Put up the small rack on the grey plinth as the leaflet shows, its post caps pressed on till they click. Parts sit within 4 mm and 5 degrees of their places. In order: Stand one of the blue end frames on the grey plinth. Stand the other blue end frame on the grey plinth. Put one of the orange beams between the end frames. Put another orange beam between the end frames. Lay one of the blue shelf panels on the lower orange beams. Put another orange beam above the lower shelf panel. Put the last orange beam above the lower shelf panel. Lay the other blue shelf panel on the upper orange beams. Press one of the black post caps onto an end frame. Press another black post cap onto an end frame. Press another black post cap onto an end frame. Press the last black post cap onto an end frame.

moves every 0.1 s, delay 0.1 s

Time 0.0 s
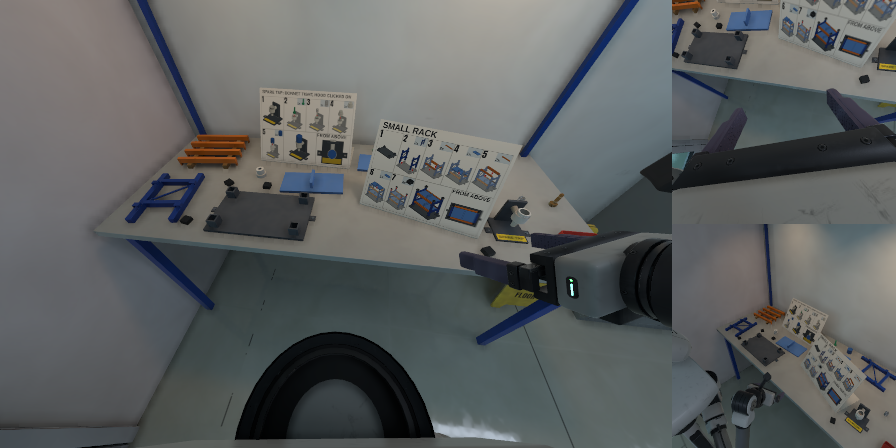C549 R556567296479569569596501528110e579608219 E500549

hold
R500497500
R500490500e500490500
R500482500e500482500
R500478500e500478500
R500480500e500480500
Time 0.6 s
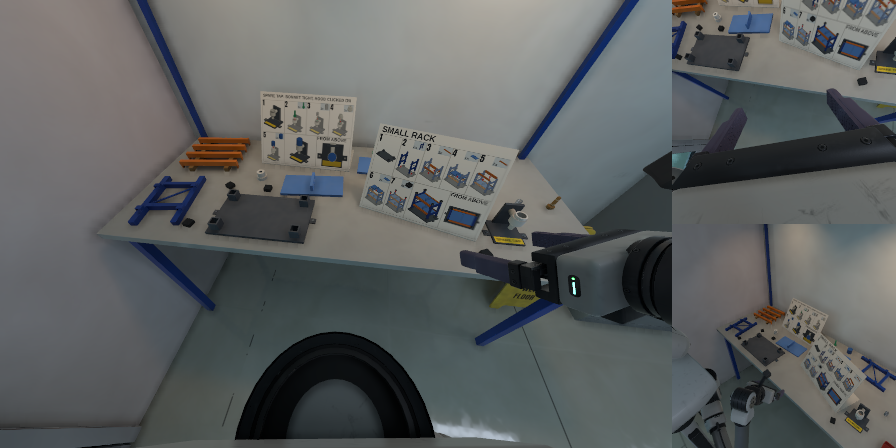C549 R556566296479569569596501528110e579608219 E500549

R500485500e499485500
hold
hold
hold
hold
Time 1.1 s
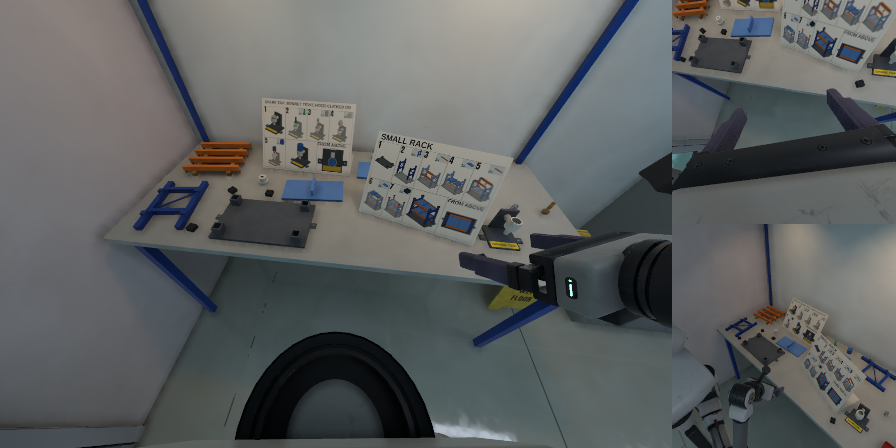C549 R556567296479569569596501528110e579608218 E500549

hold
R482502512497497501460e502482491
R462504525493495503460e507463490
R449505533491493504460e513455505
R445505535491493504500
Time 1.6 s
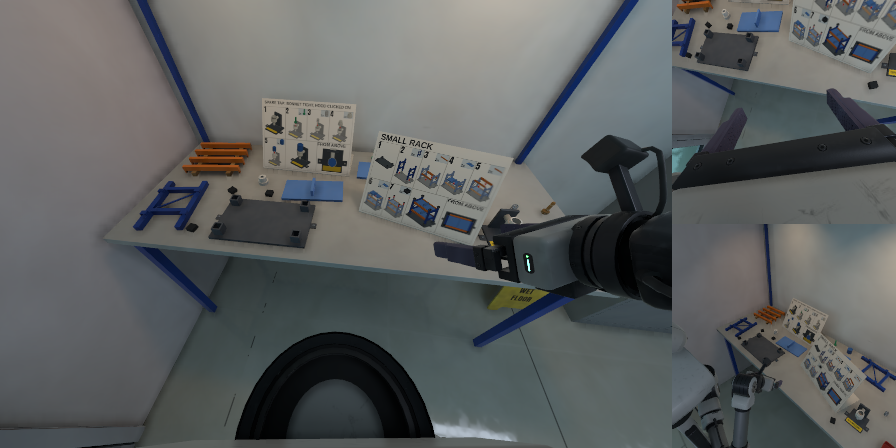C549 R543568305473574562594506534107e582597217 E500549

R444505536491493505460
R443505536490492505460
R442503536490492505465
R442502536491492504500
R442501536492493504500
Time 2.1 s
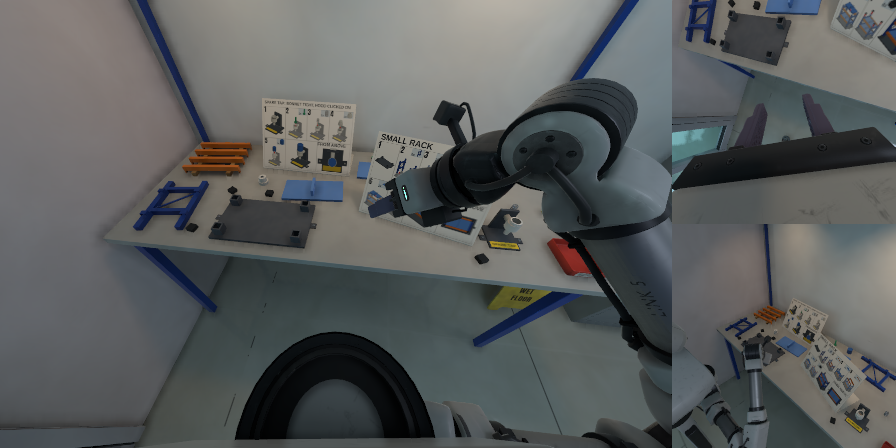C549 R513570323460581544588520544043e588575244 E500549

R442499535492493504500
R442495535492494504500
R442491534494495504500
R442488532498498502500e475468560
R442486531503502500500e470467554
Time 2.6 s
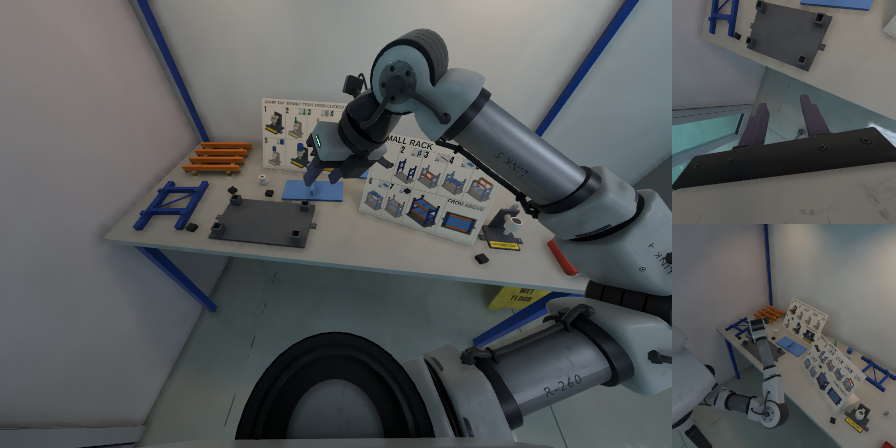C549 R483567340453583530582530549043e580557278 E500549

R442492533508506497500e466461545
R443500536511508496500e462466544
R444506537513509495500e457485554
R444509538514510495500e451499561
R444511538515511495500e445503559
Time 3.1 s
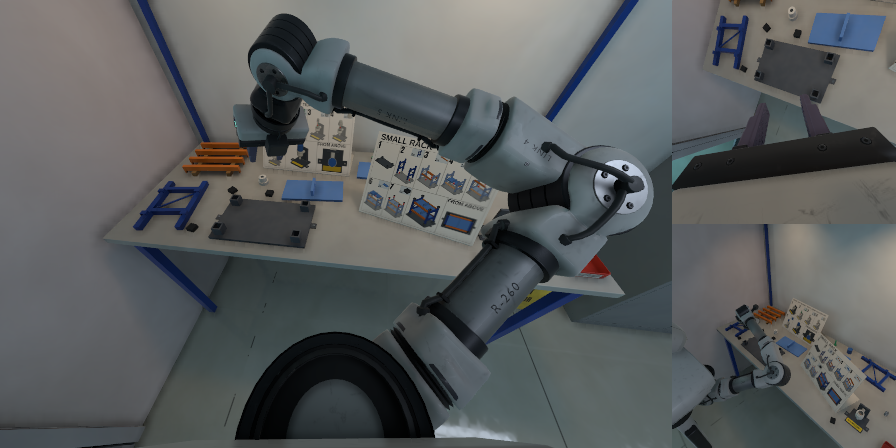C549 R457567356463580547589517542043e565545298 E500549

R446511537515511495500e441505553
R453510532513510495500e444506543
R462508526511508496500e453509533
R478505516507505498500e471508519
R491502506e489505508
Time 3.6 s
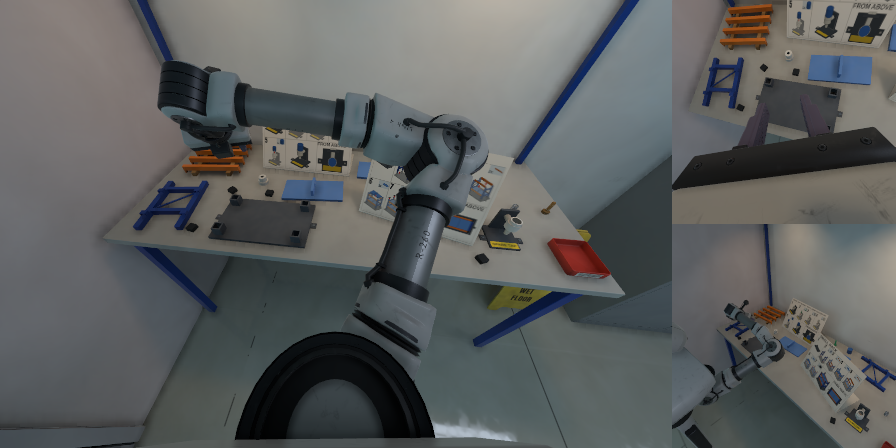C549 R433572372478570568596502529043e537548323 E500549

hold
hold
hold
B502503500
B506509500
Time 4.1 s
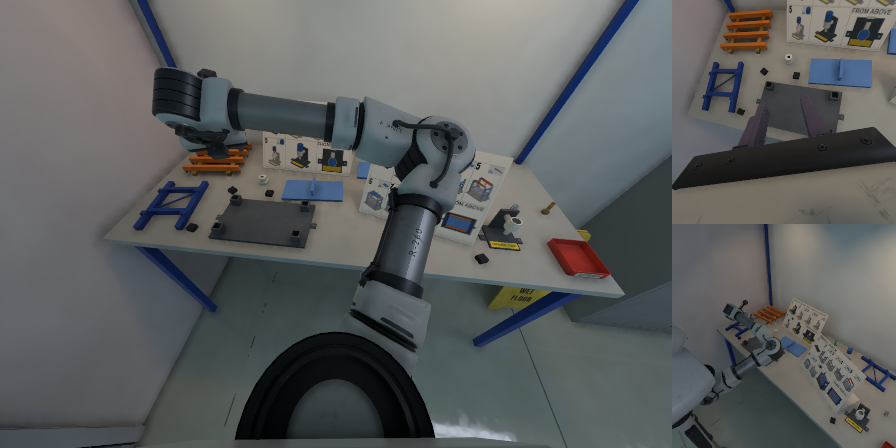C549 R432573373479569569596501528043e534549325 E500549

B511516500
B516522500
B520527500
B523532500
B525536499
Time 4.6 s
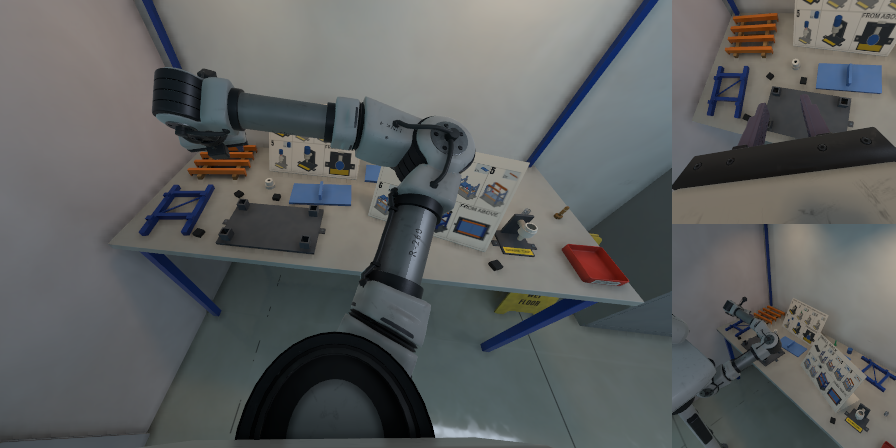C549 R432573373479569569596501528043e533549325 E500549

B528539499
B529542500
B530543500
B530543500
B530542500
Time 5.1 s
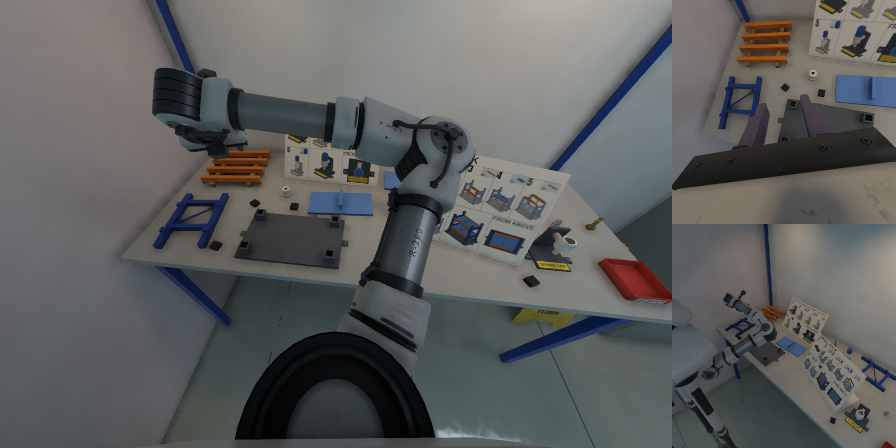C549 R432573373479569569596501528043e534549325 E500549

B529540500
B527538499
B524534499
B521530500
B517524500
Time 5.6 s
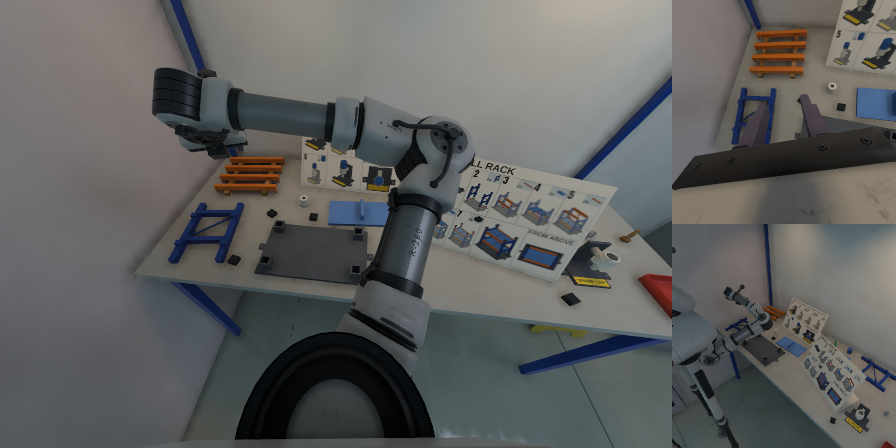C549 R432573373479569569596501528043e534549325 E500549

B513518500
B509512500
hold
hold
hold
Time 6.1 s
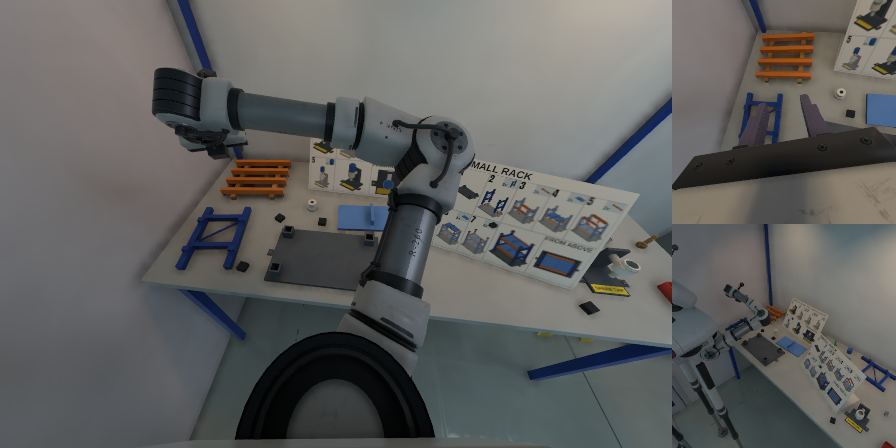C549 R432573372479569569596501528043e534549325 E500549

hold
hold
R493512499495508501500
R487524497489517503500
R481534496486525504500
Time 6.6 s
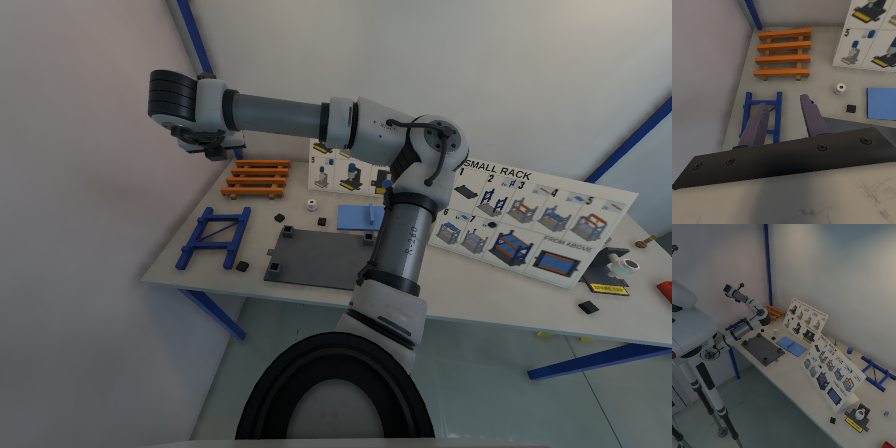C549 R429577372485574566598505517043e528549327 E500549

R478539496485529504500
R477541495486532503500
R476542495487533503500
R475542494489533502500
R473543494490533502500e446513505
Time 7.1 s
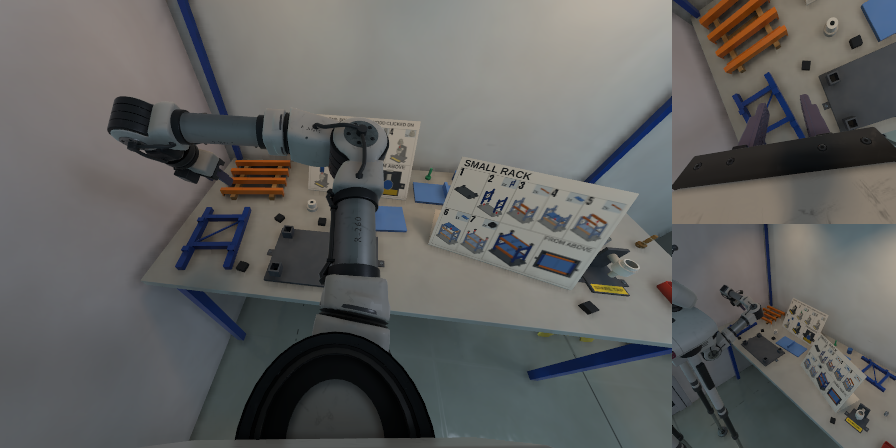C549 R419597370510587548593509465043e506553334 E500549

R471544494492534502500e445512501
R470544494494535502500e445511497
R469545493495535502500e447516494
R468544494496535503500e449526493
R467545494497535503500
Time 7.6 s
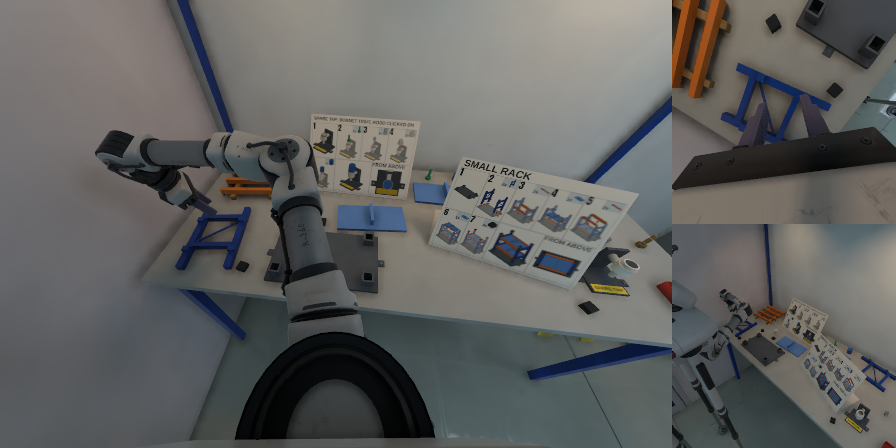C549 R402622366531593520549503413043e472564333 E500549

R467546494498534502500
R471546494498529501500
R478544496499524501500
R488537498500515501500
R495528500500506501500
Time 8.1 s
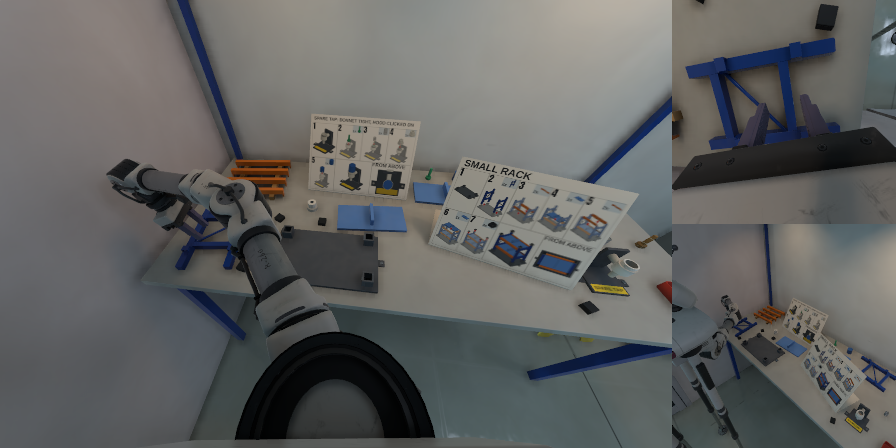C549 R389643363535594502505500400043e453578326 E500549

R499515500
R500506500500500500500
hold
hold
R502512499500500501500
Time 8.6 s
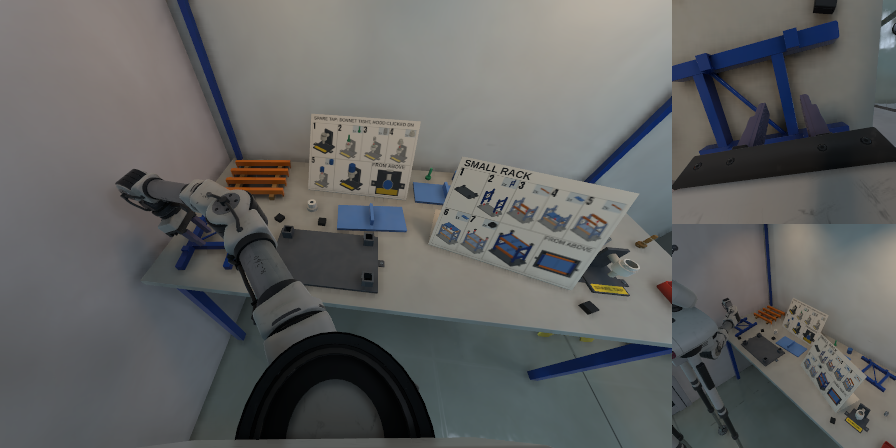C549 R389649363535594500502500400043e450583324 E500549

R504524498
R507529499
R507524500
R505513500501500500500
hold
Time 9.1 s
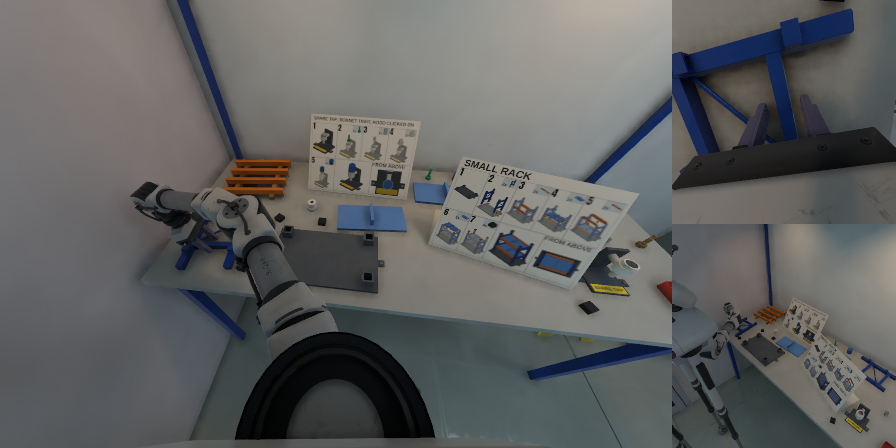C549 R392660363534594501502500400043e453588326 E500549

hold
R500500500500500500460
R500500500500500500460
R500500500500500500460
hold
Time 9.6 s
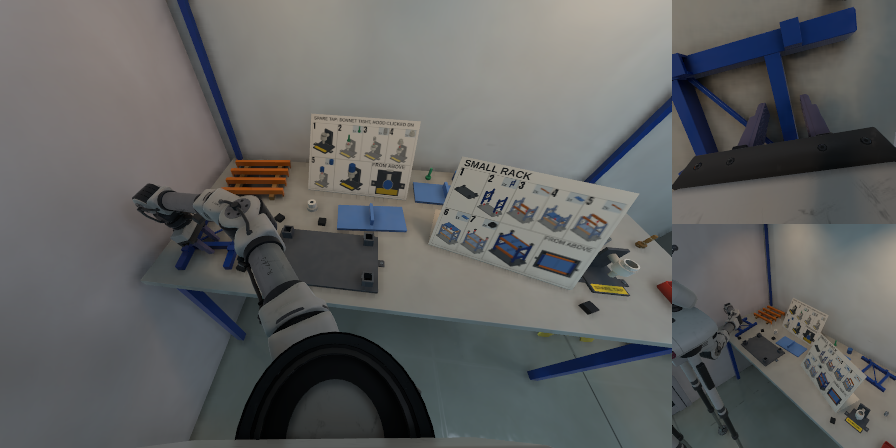C549 R392660363534594501502501400043e453588326 E500549

hold
R500500499500500500471
hold
hold
hold
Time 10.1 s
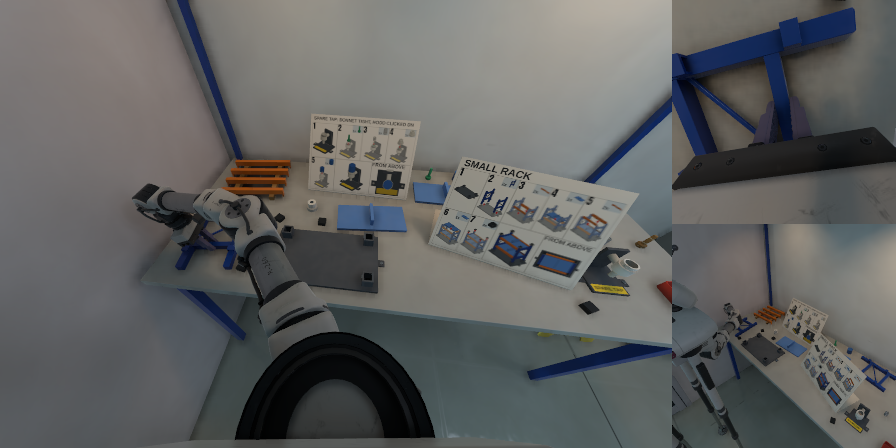C549 R392660362534594501502501400018e454588326 E500549

hold
hold
hold
R500485500
R500469501500499502500
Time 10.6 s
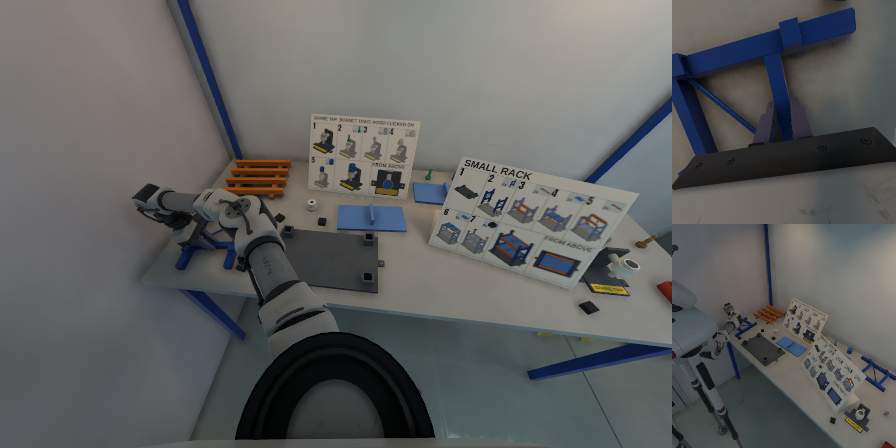C549 R392659362534594501502500400018e454587326 E500549

R499456503503494508500
R501452502506489514500
R503453502510485521500
R508458502513481525500
R519463501515479526500
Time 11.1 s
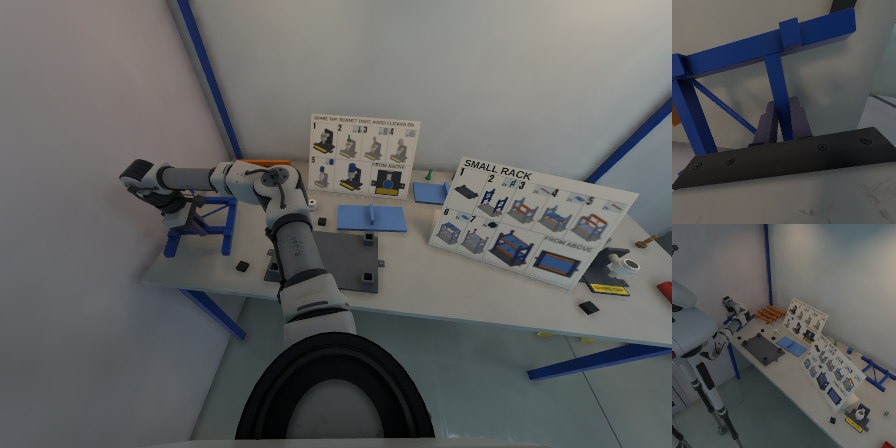C549 R393636363504598518522516404018e480573336 E500549

R531468498516479526500e596495506
R544475496516481524500
R553481494515483521500
R558487493514486518500
R560492492513488516500
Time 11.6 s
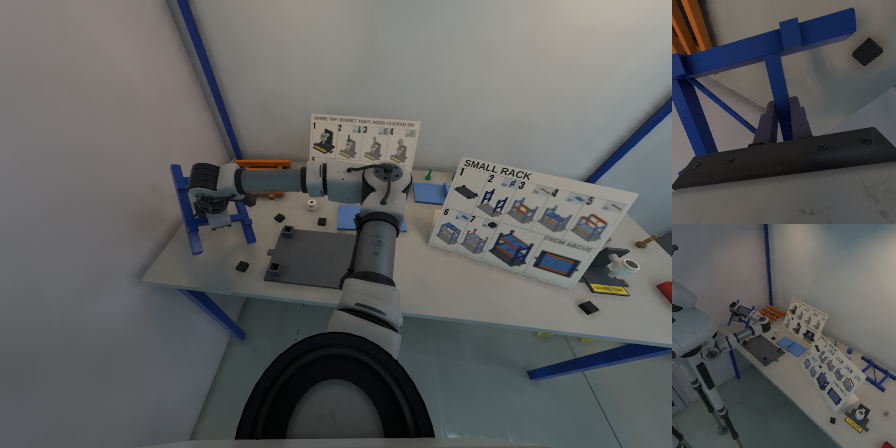C549 R412625362461585536537550422018e521573335 E500549

R560495492514489516500
R559495493517489516500e584530436
R555494494521488519500e574534424
R548492494524487521500e561533419
R535491495526488522500
